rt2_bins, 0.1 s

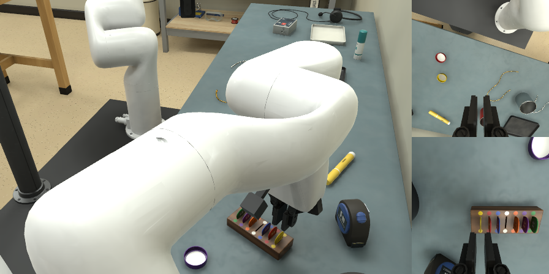R 508 -88 85, -1 -2 -100, -89 45 0, 10. L 235 252 300, 0 0 -100, -30 95 0, 7. Camera 514 -540 552, -24 78 -58, 96 28 -1

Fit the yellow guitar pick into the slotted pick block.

0 128 128 138 128 128 128 226 128 128 128 128 128 128 230
